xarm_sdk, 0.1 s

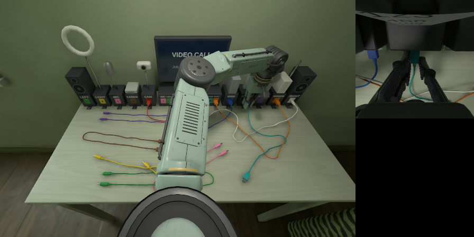R 779 -350 53, 6 1 -100, 1 -100 0, 16. Base. Head 0 50. Camera 233 0 580, 65 0 -76, 0 -100 0
arm.set_servo_cartesian([778.6, -349.6, 52.8, -179.7, -3.3, 0.8])
arm.set_gripper_position(111)
base.move(0.0, 0.0, 0.0)
head.move(0.1, 49.7)

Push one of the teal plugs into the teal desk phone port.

arm.set_servo_cartesian([786.6, -349.6, 52.8, -179.7, -4.3, 0.8])
arm.set_gripper_position(43)
base.move(0.1, -0.1, 0.0)
